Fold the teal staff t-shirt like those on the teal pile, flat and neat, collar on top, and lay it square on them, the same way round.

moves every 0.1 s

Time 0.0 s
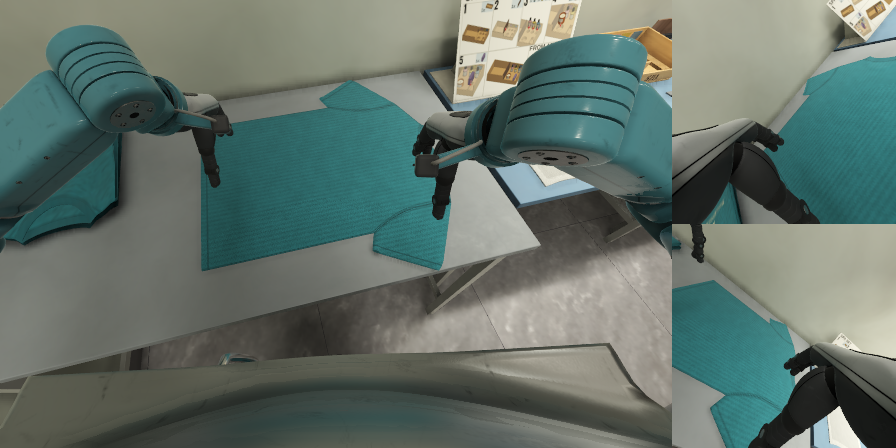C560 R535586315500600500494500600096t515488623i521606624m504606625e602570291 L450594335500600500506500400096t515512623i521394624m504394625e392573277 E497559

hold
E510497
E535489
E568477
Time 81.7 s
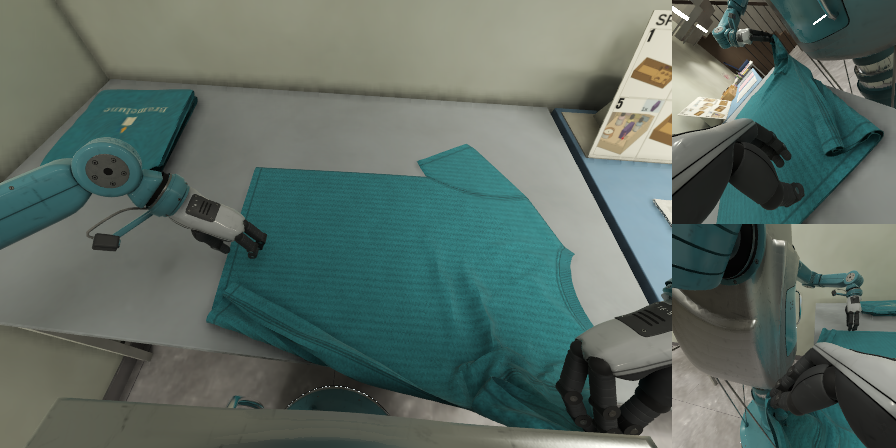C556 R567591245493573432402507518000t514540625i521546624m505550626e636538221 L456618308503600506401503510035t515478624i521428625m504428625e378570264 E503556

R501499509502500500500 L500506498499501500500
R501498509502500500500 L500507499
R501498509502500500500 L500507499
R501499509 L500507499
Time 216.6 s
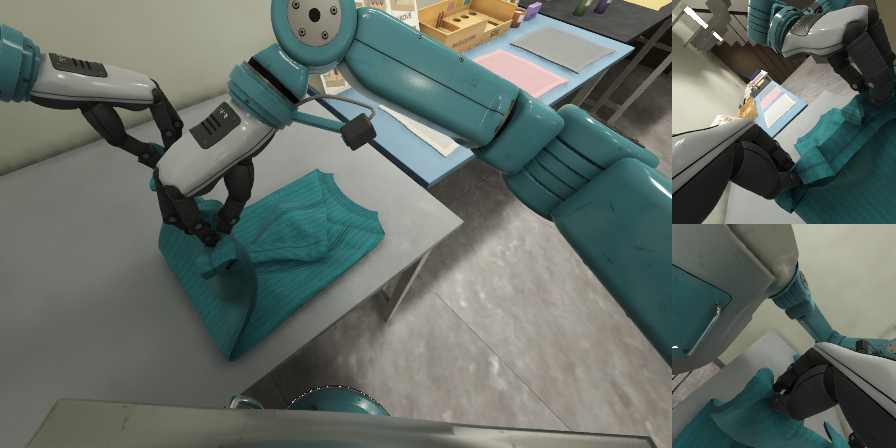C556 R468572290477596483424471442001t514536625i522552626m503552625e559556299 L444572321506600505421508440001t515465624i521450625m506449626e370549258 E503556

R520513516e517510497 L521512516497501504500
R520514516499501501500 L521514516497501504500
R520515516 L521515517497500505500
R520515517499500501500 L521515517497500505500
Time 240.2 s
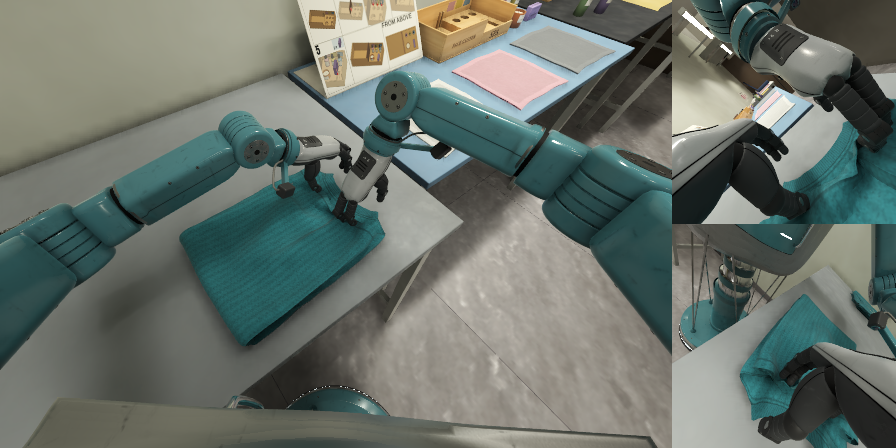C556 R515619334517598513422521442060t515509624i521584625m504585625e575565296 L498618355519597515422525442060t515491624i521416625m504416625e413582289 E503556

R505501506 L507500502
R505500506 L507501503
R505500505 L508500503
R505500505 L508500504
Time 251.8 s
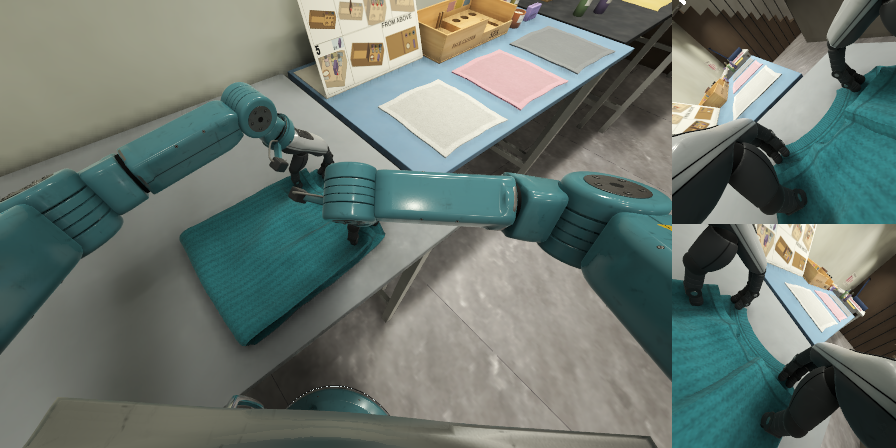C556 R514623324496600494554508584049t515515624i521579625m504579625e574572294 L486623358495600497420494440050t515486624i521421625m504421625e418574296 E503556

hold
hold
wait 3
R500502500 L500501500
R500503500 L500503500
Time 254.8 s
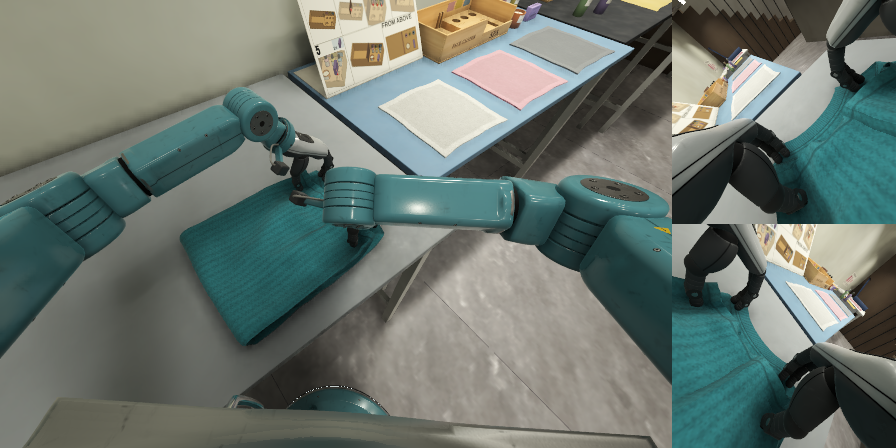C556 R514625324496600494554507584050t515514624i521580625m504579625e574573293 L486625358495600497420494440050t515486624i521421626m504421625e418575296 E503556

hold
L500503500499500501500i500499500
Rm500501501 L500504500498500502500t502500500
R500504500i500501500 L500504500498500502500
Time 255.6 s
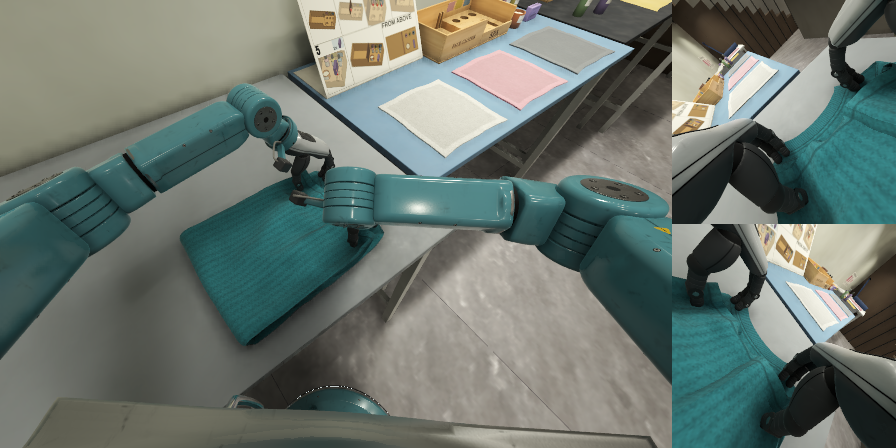C556 R514625324496600494554508584050t515514625i521580625m504579625e574573293 L486625358492600494420490440050t516486624i521421625m504421625e420575297 E503556

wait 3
Rt500499500 Lt500500501
hold
Ri500500499 Lm500498500
Li500498500
Lt500500499
hold
Rt500503500i500497500m500497500 Lt500497499i500503500m500503500
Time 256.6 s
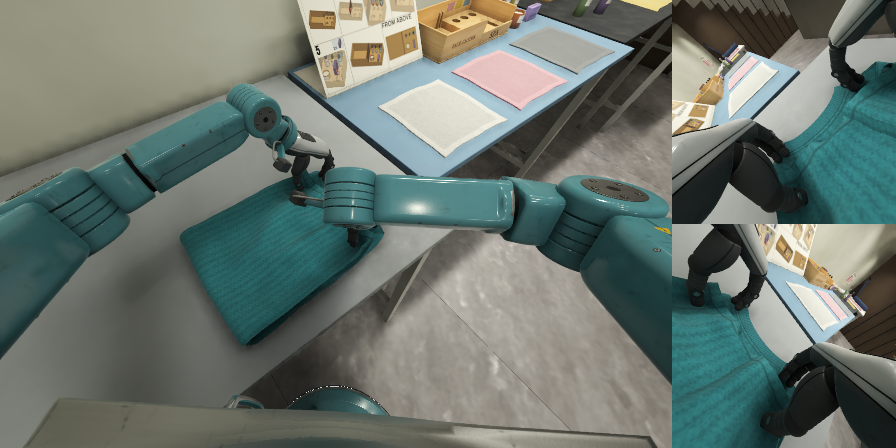C556 R514625324496600494554508584050t515515625i521580625m504580625e574573293 L486625358492600494420491440050t515486624i521421626m504420625e420575297 E503556

R499504500t500509500i500491500m500491500 L498504499t500491500i500509500m500509500
R498504499499500500500t500512500i500488500m500488500 L497504498499500502500t500488500i500512500m500512500
R497503498499500501500t500512500i500489500m500489500 L496504498t500489500i500511500m500511500
R497503499498500501500t501509498i500496499m500498499 L497504498498500502500t500496500i500506500m500505500
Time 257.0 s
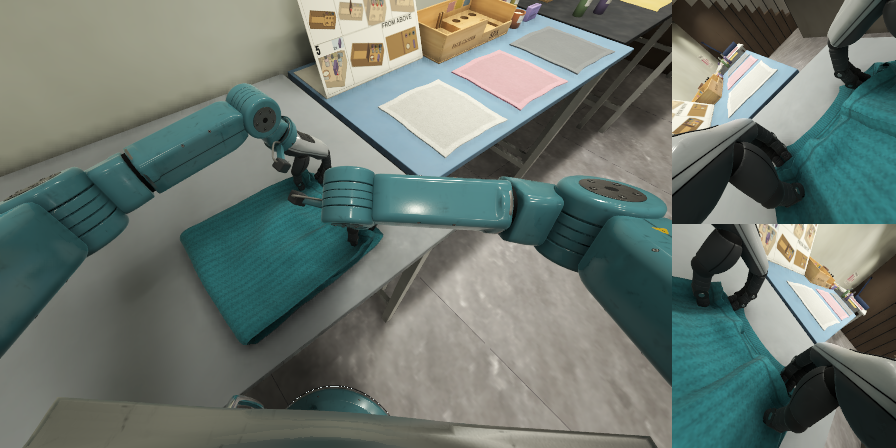C556 R513625324495600493554509583032t514521625i521569625m504569626e574573293 L486625358491599494421489440031t515477625i521431626m504431626e420574297 E503556

R498504499t503524493i499487496m500493497 L497504498498500502500t500496500m500503500
R498504499498500501500t504535487i499480493m501488496 L497504498498500502500t500495500
R498503499t504532487i499481493m501488496 L497504498498500503500t500492498i500507498m500504499
R498503500498500501500t503521490i500486495m500491497 L497504498498500503500t502479494i499516495m500509497
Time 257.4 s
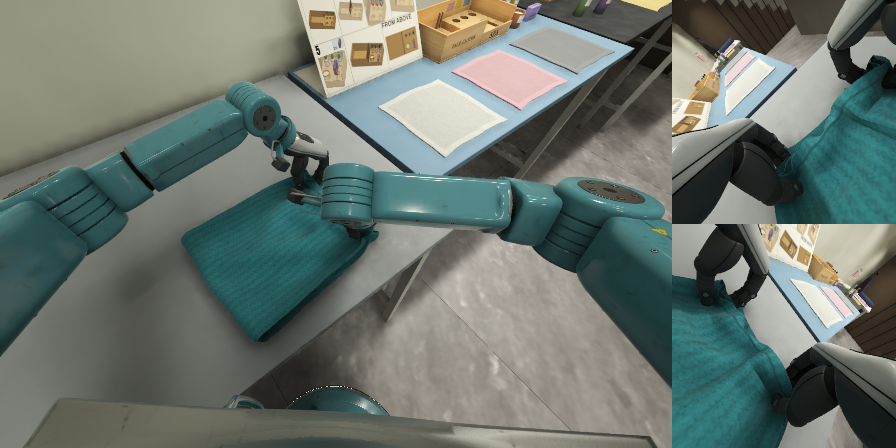C556 R512625323493599490554512583004t516540620i520559622m505561623e573573293 L485625357489599492421486440024t515474625i521435625m504434626e420574297 E503556

R497503499498500501500t502516494i500488497m500494499 L497504498498500502500t502474490i499519493m500511496
R497503499498500501500t501511497i500491498m500496500 L497503498498500502500t502482494i500511497m500507498
Rt501507499i500494499m500497500 Lt500491497i500505499m500503500
Rt500504500i500495499m500497500 L499503500t500496499i500503500m500500501
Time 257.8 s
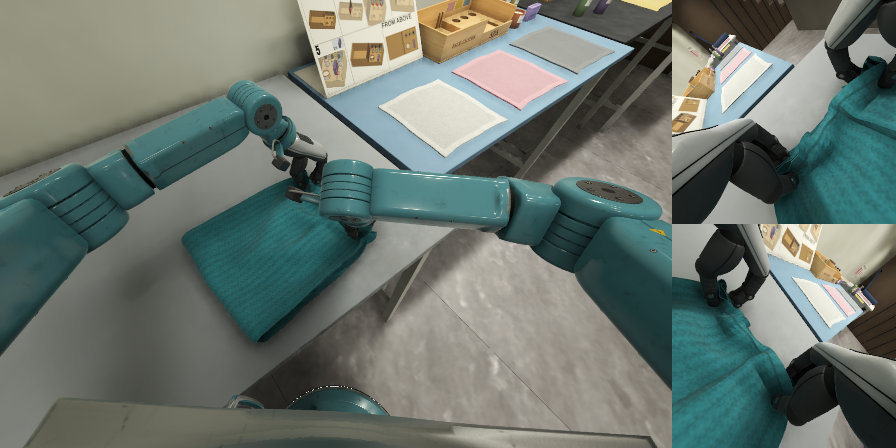C556 R511625323492599488554514583004t516540621i521559624m504561624e573573293 L484625356486598490421483441008t516465622i521443623m504440624e420573297 E503556

Rt500501501i500496500m500497500 L499503500500500500500t500498500i500502500m500501500
Rt500499501i500497500 L499504500t499499500i500501500m500501500
Rt499498501i500498500m500498500 Lt499500501m500500501
Rt499498501i500499500 Lt499501501i500500501
Rt499497501 Lt499501501i500499501
hold
Rt499497501i499500500
Lt499501500
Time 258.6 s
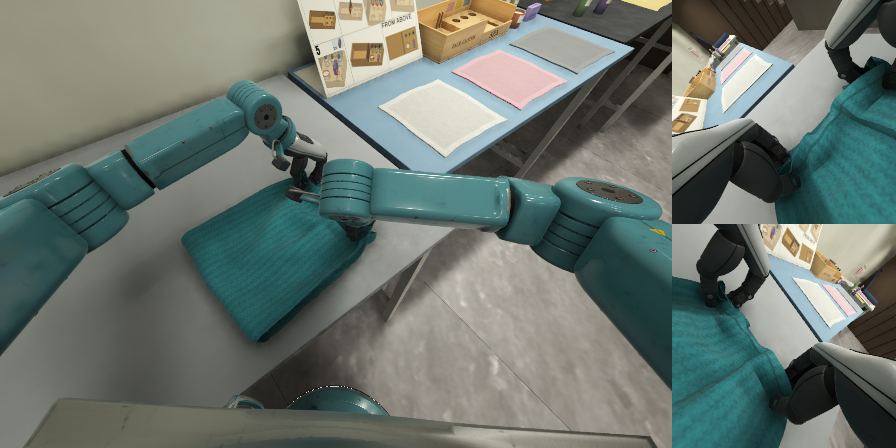C556 R511625323492599488554514583008t516536623i520559625m504560625e573573293 L484625356486599490421483441012t516468624i521442625m504440625e420573297 E503556

Rt499497501m500499500
Ri501500500
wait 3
Rt500501500i500498500m500498500 Lt500497500i500502500m500502500
R499504499499500500500t501512496i499491497m500494498 L499504499499500501500t501486496i500509497m501505498
R499504498t502523490i499483493m500490495 L498504499t502474490i499517493m501509496
R499504498498500501500t504531485i499479490m501488494 L498504499499500501500t503467485i499521490m501511495
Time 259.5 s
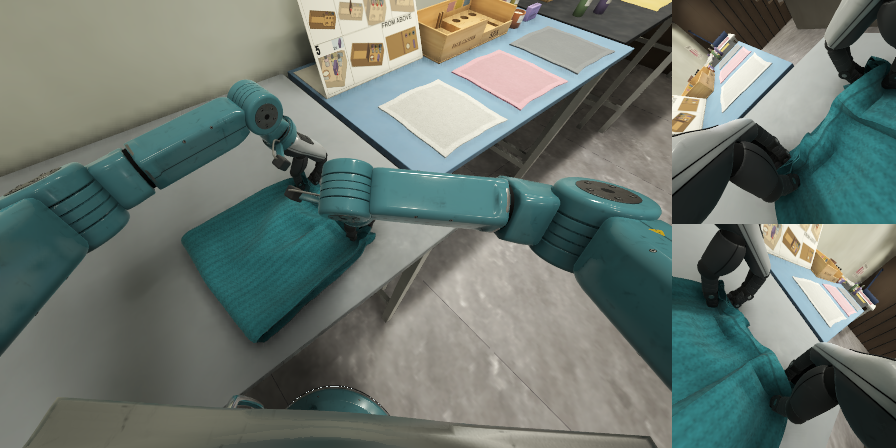C556 R510625323492599488554515583004t516538623i521557624m504558625e573573293 L483625356485598490421482441007t516466623i521445624m504443624e420573297 E503556

L498504499499500502500m500510496
R500503500498500501500 L499504499498500502500
R499504500 L498504500498500502500t504469485i500521490m500509496
R500504499t505530485m500490495 L498504500t504468485m501510496
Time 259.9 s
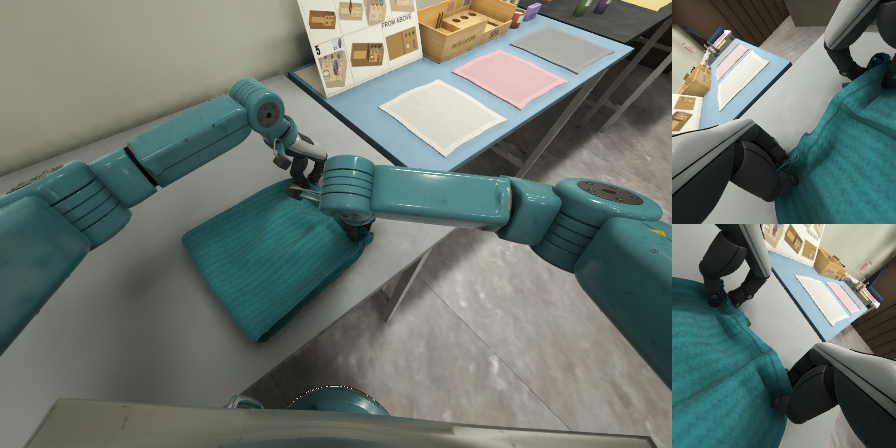C556 R510625322490598486553517583003t514538623i516556624m505556624e573574293 L483625355483598488422479441004t516464623i520445624m504445624e421573298 E503556

Ri503480491 Li500522490
hold
Rm501489496 Lt503467484i498522489m500511495
Rt503531485 Li499523489m500511495
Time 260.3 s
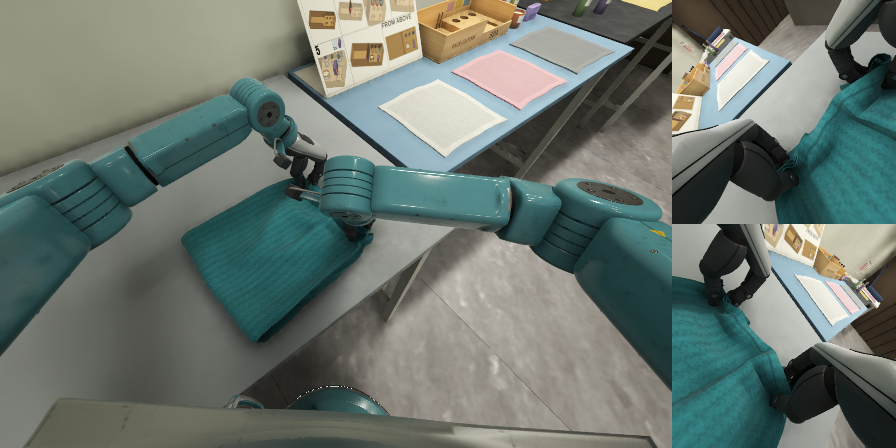C556 R510625322490598486553517583003t517538623i523556624m504556624e573574293 L483625355483598488422479441004t516464623i520446625m505445624e421573298 E503556

R499503500499500500500m500489495
Rm500489494 Lm501511495
Rt502532484i496479490m500488494 Lt504466484
Lm501511495
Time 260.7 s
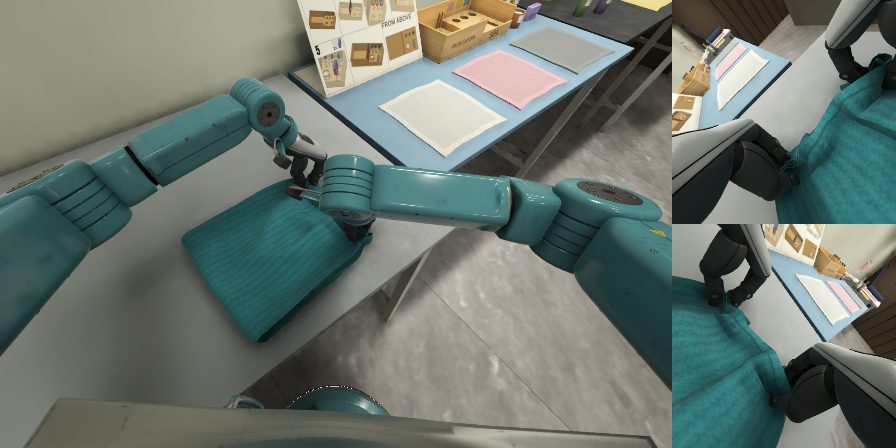C556 R510625322490598485554518583002t517538623i522556624m505556625e573574293 L483625356483598488422479441004t516465624i521446625m505445625e421573298 E503556

Li498523489
Lt504465483m500512494
R500503500
R500500500 L498501499i498523488
R500497500500500499500e500492504 L497498499500499500500
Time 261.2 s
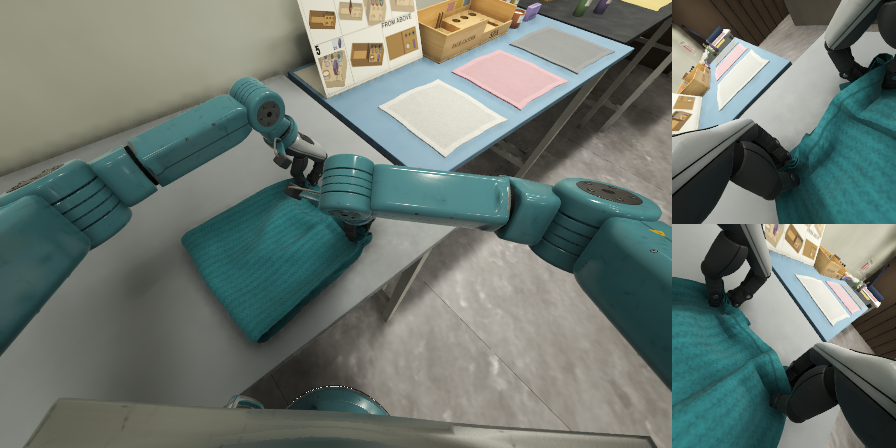C556 R510624322490598485553518583002t516538623i520556624m505555624e573573293 L483625355483598488422479441004t516465624i521447625m504446625e421572298 E503556

R500495500501499499500e500488505 L497495499501499499500i498524488
R499492500501499499500e500487505 L497492499501499499500
R499490500501499499500e499487505 L498490499501498499500
R499489500501498498500e499487505 L498489499501498498500t504464483
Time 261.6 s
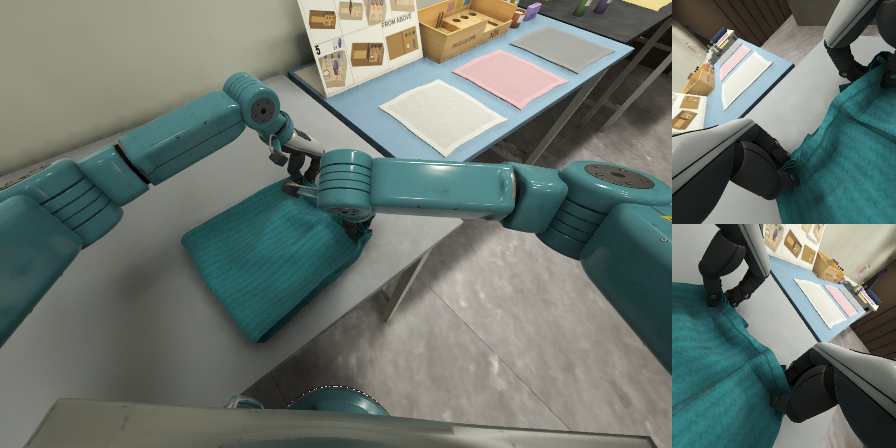C556 R510621322492599487553516584002t516538623i520556625m505555624e572568295 L482622355484598488423480439003t516465624i521447625m504446624e419572297 E503556

R500488500i500478490m500489495e499486505 L497488499m501512495
R499487500501499499500e499485505 L497487498501499498500
R499488500501498498500e498485505 L498487498501498498500t504464482m501513494
R499488500501498498500t504533484m501489495e498486504 L498487498501498499500t504463482i498525488
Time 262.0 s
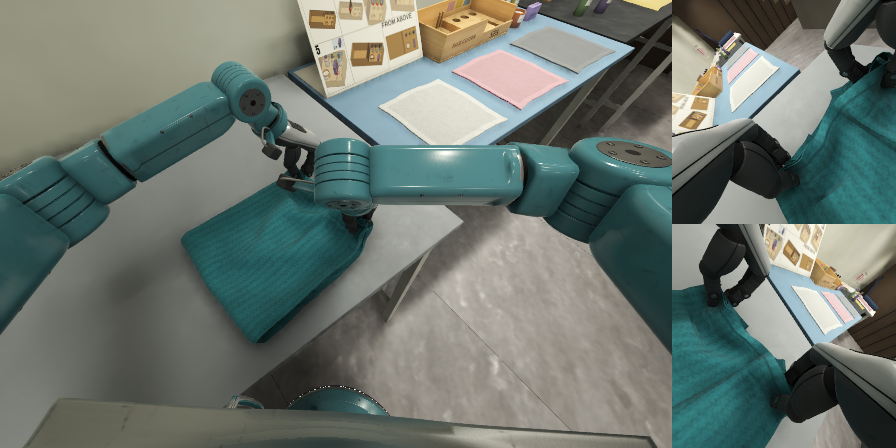C556 R510616322495599488551513585002t515538623i519556625m504555625e572562297 L481616354487599490424483438003t516465624i521447625m503446625e415570297 E503556

R499487500501498499500i501477489e498486504 L498487499501498499500
R499487500501499499500e498485504 L497487499501498499500
R499489500501499498500t504533483m501488494e498485503 L497488498501499499500t504462481i498525487m504513494
R499489500501499498500e498485503 L497489499501499498500
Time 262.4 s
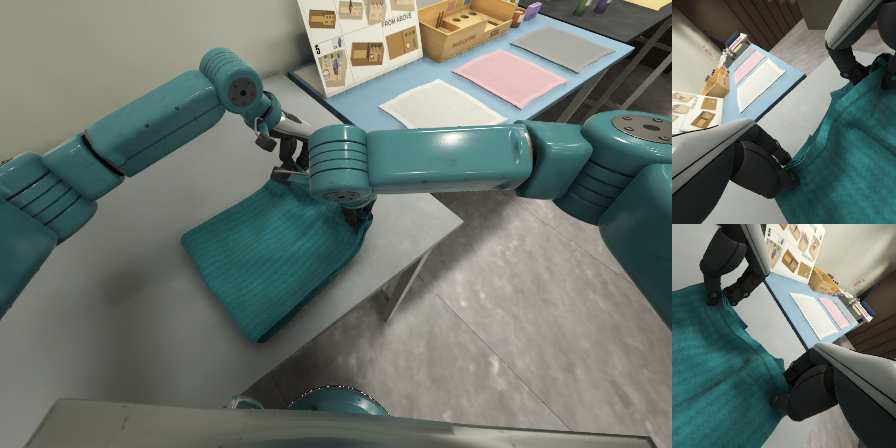C556 R509611322497599489549511586002t516539624i520556625m505555625e571556299 L480611353489599491425486435003t516465625i521448626m502447625e413569296 E503556

R499489500501498499500e499486502 L498490499501499498500
R500491500e499487502 L498491499501498499500
R500492500501499499500e499487502 L499491499i498525487
R500494500e498488502 L499494499
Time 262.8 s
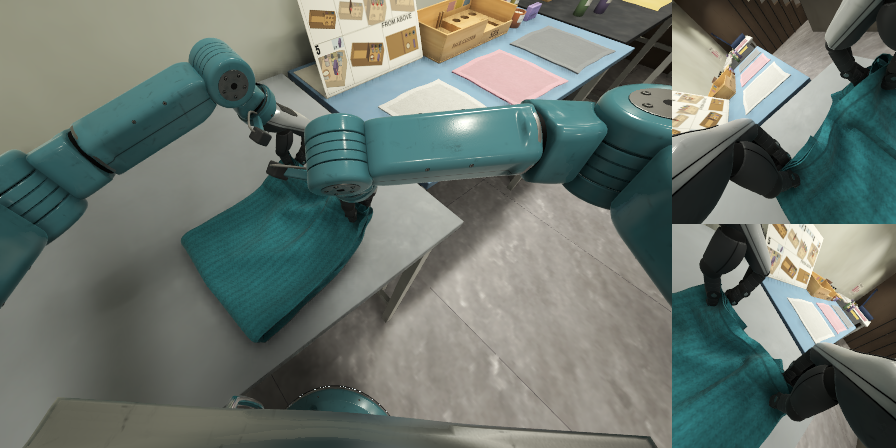C556 R509607322499600491548509587002t516539624i520556625m506555625e570550300 L479607353491599492426488434003t516465625i521448626m506447626e411568296 E503556

R500496501 L499496500500500499500
hold
hold
R500500500
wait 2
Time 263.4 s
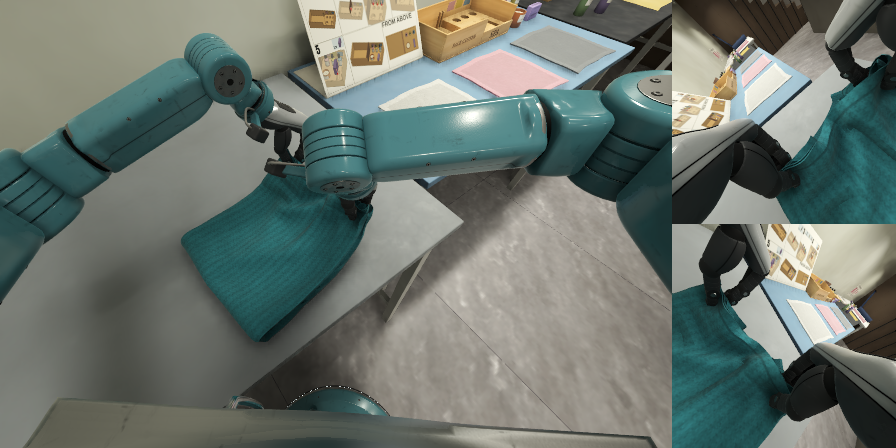C556 R509606322499600491548508588002t516539624i520556625m506555625e570548300 L479606353492599492426489434003t516465625i521448626m506447626e410567296 E503556

R500498500501499499500 L500498499501499500500
R500494501501498498500 L499495499502498499500
R500490502502497498500 L497492499502498498500
R499488502503497498500e498486500 L497490499502497498500
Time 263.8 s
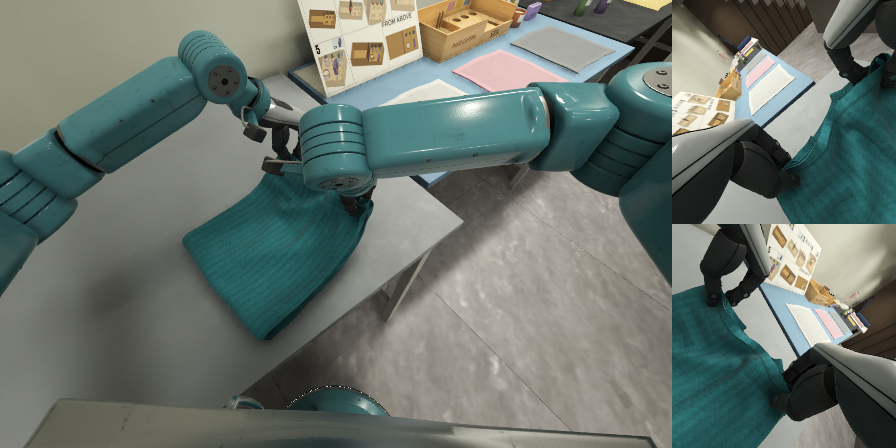C556 R509603323501600493545505589002t516539624i520556625m506555625e570547300 L478603353493600495428492431003t516465625i521448626m506447626e409567295 E503556

R499488502503497498500e497482500 L497488499503497498500
R500487503503496497500e497481501 L497487499503497497500
R500486503503496497500e498484501 L496487499503496497500
R500485504503496497500 L496486500503496497500
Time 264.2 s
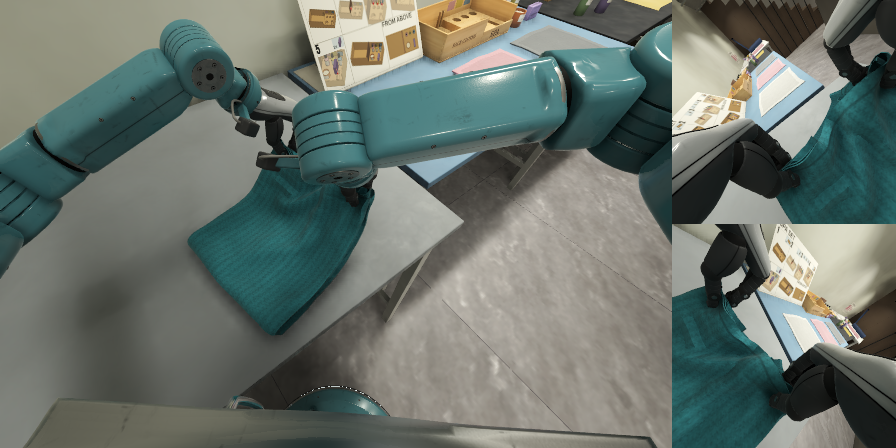C556 R509597324506600498540499592002t517539624i520556625m506555625e569539300 L477598352498600499431498427003t516465625i521448626m506447626e406566293 E503556

R499483505504496497500 L496484500504496497500
R499483505504495496500t503533483 L495484499504496497500
R500483505504495496500 L495484499504495496500
R500483506505495496500 L496484500504495496500
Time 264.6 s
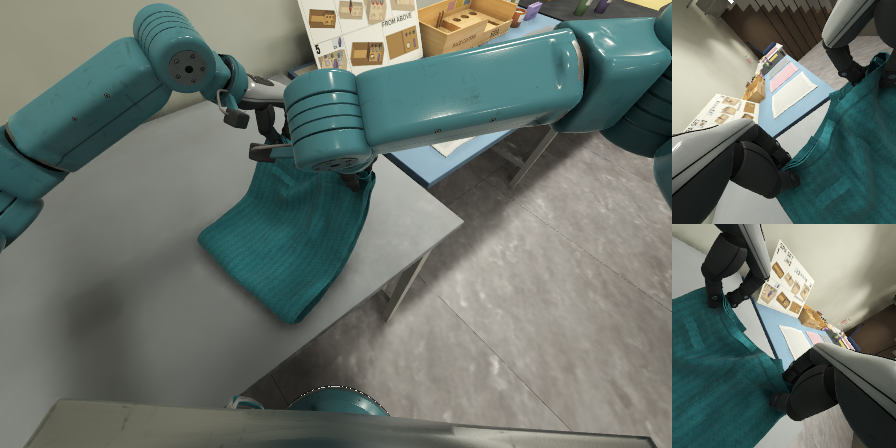C556 R509590326511599505534492594002t517539624i520557625m506555625e568534300 L475591352503600505436506423003t516465625i521448626m506447626e402565292 E503556

R500483506505495496500 L496484500504495496500
R500484507504495496500 L496483501504495497500
R500484507504495496500 L496483501504496497500
R500483507505495497500 L496484501504496497500
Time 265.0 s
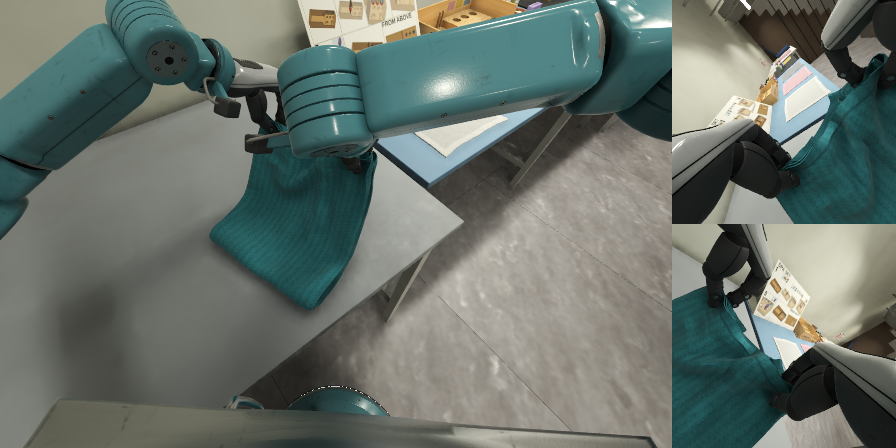C556 R509583329516598512526484595002t517539624i520557625m506555625e568530299 L474584353507599511442513420003t516465625i521448626m506446626e399564291 E503556

R500484507505495497500e501486497 L496484501505495496500
R501485507505495497500 L497484501505495496500
R501485507505495497500 L497485501505495497500m499514492
R500486508505495497500 L497486502505495497500
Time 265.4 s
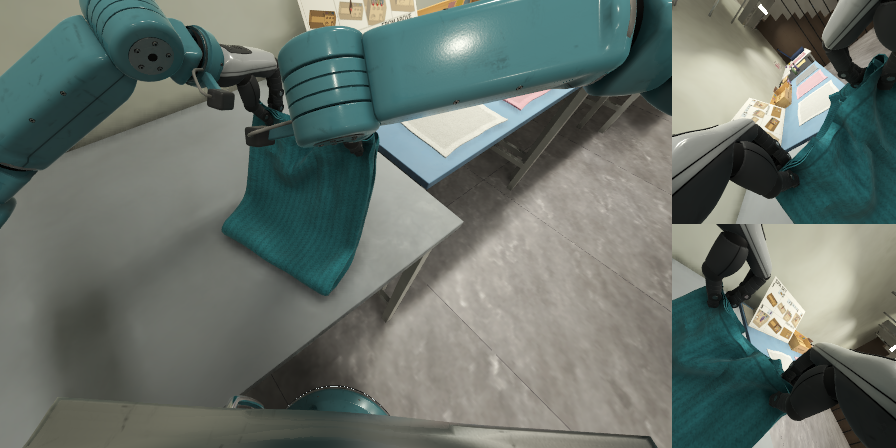C556 R510577333519596521518476595002t517539624i520557625m506555625e568525298 L473578354511598519449522417003t515465625i521448626m502447626e397563289 E503556

R500487508505495497500 L497486502505495497500
R500488508504495498500 L496487502505495497500t505462481
R501489507504496498500 L497488502505495498500
R501490507504496498500 L498488502504495498500
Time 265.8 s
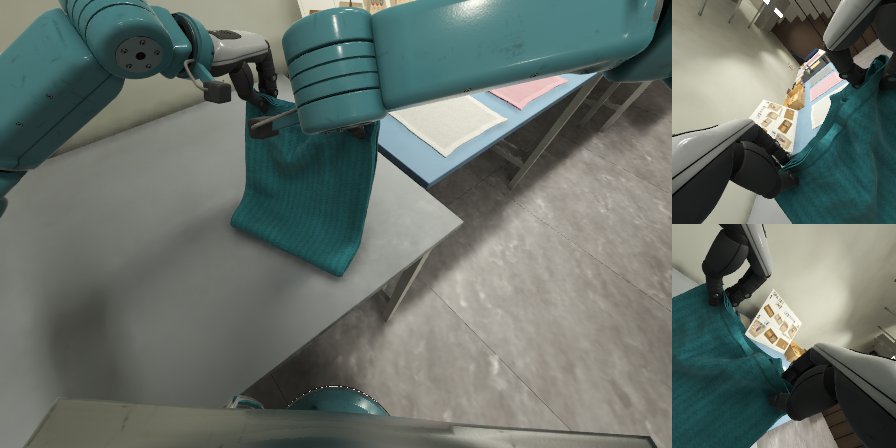C556 R510572337521594528511470595001t517539624i520557625m506555625e570522297 L471572355513595527456530415002t515465625i521448626m501447626e396563288 E503556

R500491507504496498500 L498489502503496498500
R500492506503497498500 L498491501503497498500
R500494504502498499500 L498494501503498499500
hold
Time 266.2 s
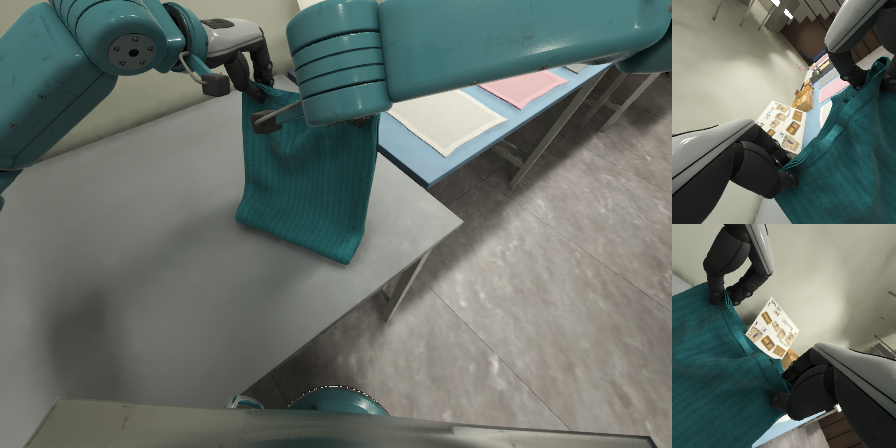C556 R510569339522592532506466594001t517539624i520557625m506555625e570520297 L471569356514594531460534415002t515465625i521448626m501447626e396563288 E503556

hold
hold
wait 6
R500497502501499500500 L500497501501499499500
R501495504502499499500 L500495501501498499500
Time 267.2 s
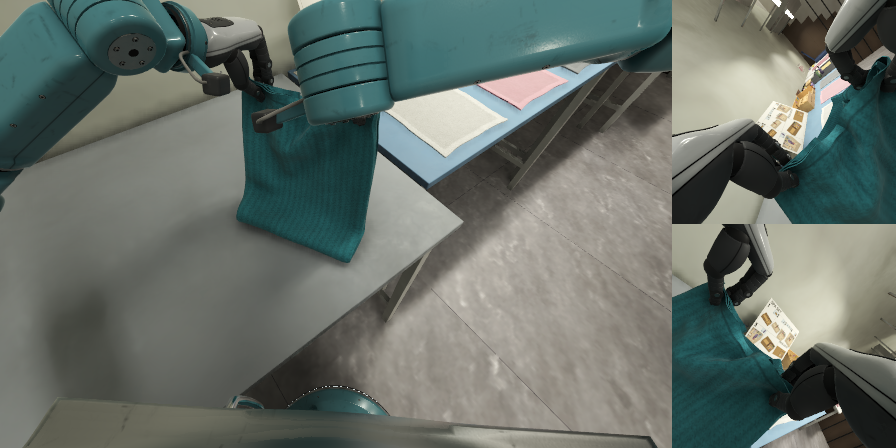C556 R510568339521592533505465594001t517539624i520557625m506555625e571520297 L470568356514594532461535415002t515465625i521448626m501447626e396563288 E503556

R501493505502498499500i499475488 L499494501502498499500
R500493505502498499500 L499493502502498499500
R500492506503497499500 L498493502503497499500
R500491506504497499500 L498492503503497499500
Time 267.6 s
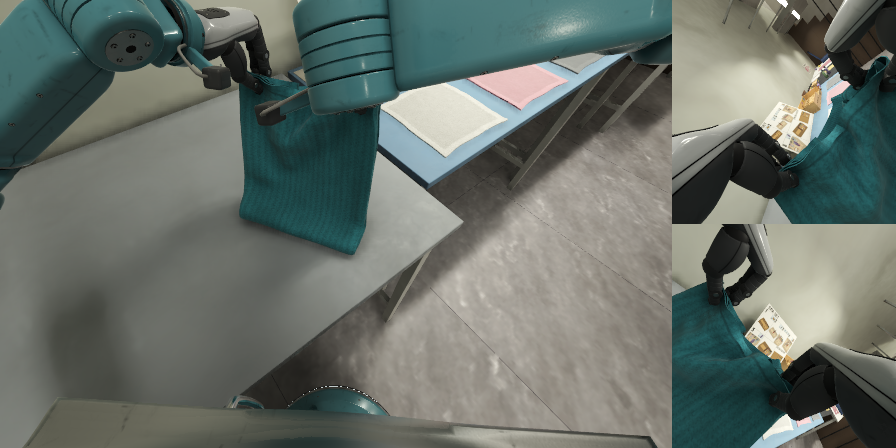C556 R510565342522590537502462592001t518539624i521557626m506555625e572519296 L470565357514592536464538415002t515465625i521448626m501447626e396562289 E503556

R500491507503497499500e503493497 L498491503503497499500
R500490507503497499500 L498490503503497499500e499495501
R500489508504496499500 L498490503503497499500
R500489508504496499500 L498489503504497499500
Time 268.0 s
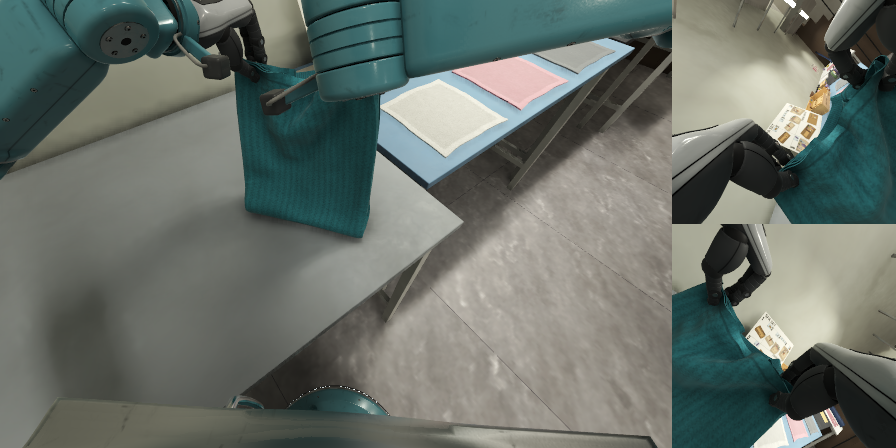C556 R510561345521588542497458591001t518539624i521557626m506555625e573516295 L469562358514591540468542415002t515465624i521447626m501447626e396561289 E503556

R500490509504496498500 L499490503504496499500
R500489510504497498500 L498490503504496498500
R500488509504496499500 L498489503504496498500
R500488509505496499500 L498489503504496498500
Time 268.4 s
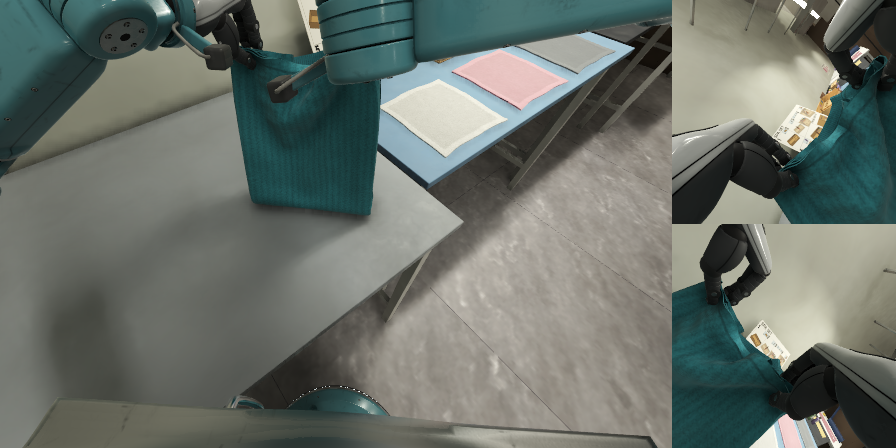C556 R510556350520585549490452587001t518540624i521557626m506555625e574515294 L468557360513588546475548416002t514464624i521447626m501447626e396560290 E503556

R500489510505496499500 L499488504504496499500
R500490510504496499500 L498489504504496499500
R500489510504495499500 L498489504504496499500
R500488510505495499500 L498489504505496499500
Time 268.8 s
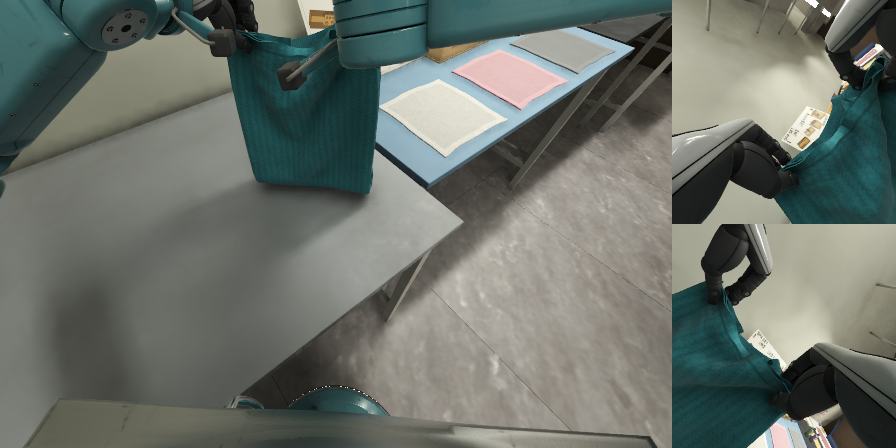C556 R510551354518581555484447583001t518540624i521557626m506555625e576514293 L468552362512585552480553418002t514464624i521447626m501447626e398560291 E503556

R500489510505495499500 L499489504505495499500
R500489510504496499500 L499489503504495499500
R500489510504496500500 L499489503504495499500
R500489510505495500500 L498489504505495500500
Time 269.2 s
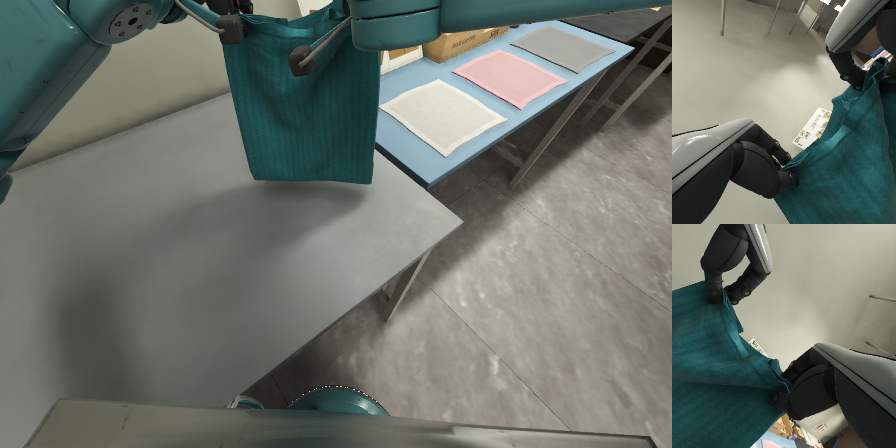C556 R510546359515577561479442579001t518540624i521557626m506555625e578514293 L467547364509581558487559420002t514464624i521447626m501447626e399559292 E503556

R500491510504495500500e504496497 L499490504505495500500
R500491510504496499500e504498498 L500490504504496500500
R499491509504496499500e502499499 L499491504504496499500
R499492509504496500500 L499491504504496499500
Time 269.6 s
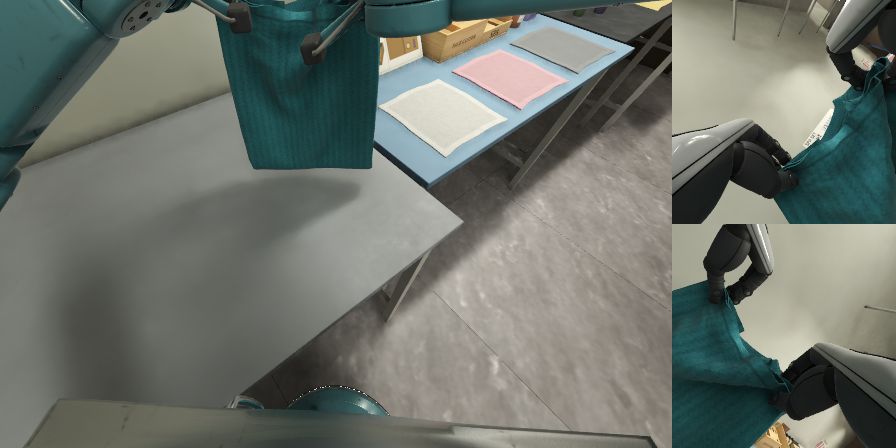C556 R509543363512574566473438574001t518540623i521557626m506555625e580513292 L466543366506577563492564423002t514464624i521447626m501447626e401558294 E503556

R500492509504496500500 L499492503503496499500
R500493509503496500500 L500492503503496500500
R500493507503497500500 L499493503503496500500
R500494507503497500500 L499493503503497500500
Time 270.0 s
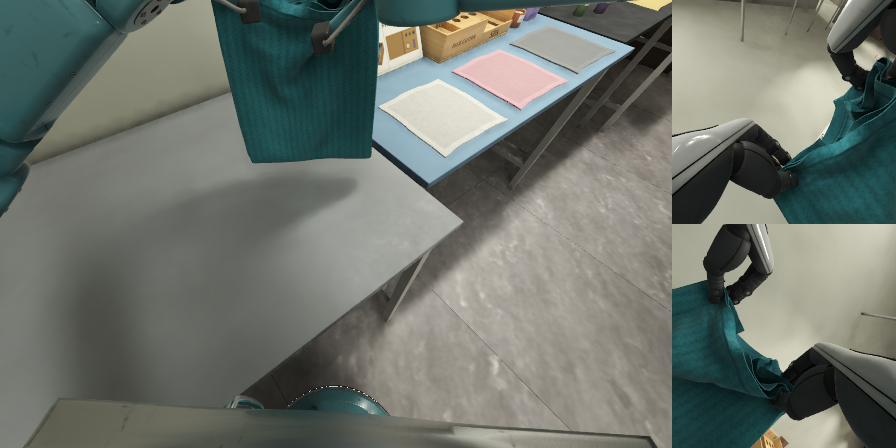C556 R509539366509571570470435569001t518540623i521558626m506555625e581513292 L466540367503574567497567426002t514464624i521447626m501447626e404558295 E503556

R500494506503497499500 L500493502503497500500
R500495505 L500495502503497500500
R500497503501499500500 L500497501
hold
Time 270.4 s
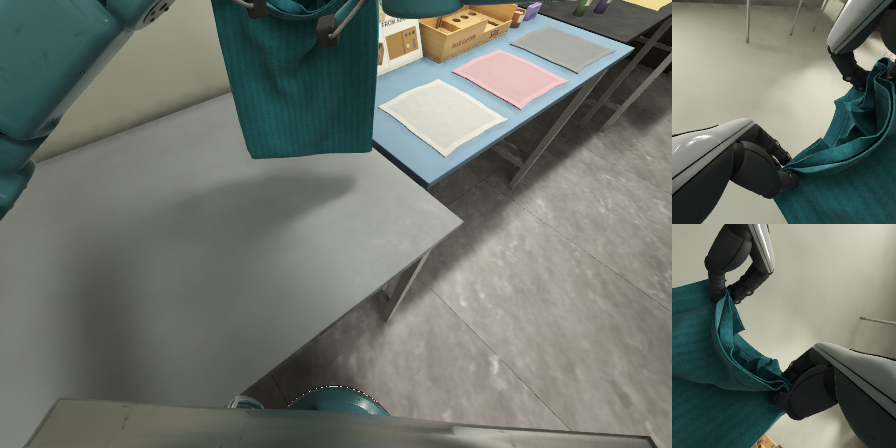C556 R509538368508569572467434567001t518540623i521558626m506555625e582514292 L466538368501572569499569428002t514464624i521447626m501447626e405557296 E503556

hold
hold
hold
hold
